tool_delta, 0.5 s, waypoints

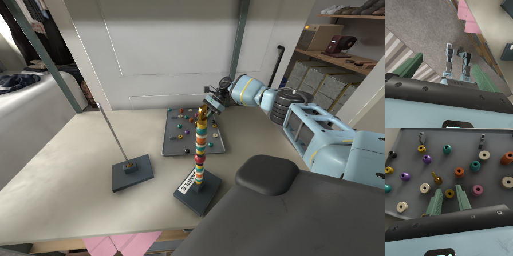R 47 433 579, -60 73 -31, -46 0 89, 30. L -266 172 -63, 0 100 0, 73 0 68, 110. Base. Head -43 40. Camera 459, 0 65 76, 100 0 0

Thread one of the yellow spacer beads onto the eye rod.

R496500505500500500500 B500500500 E501500
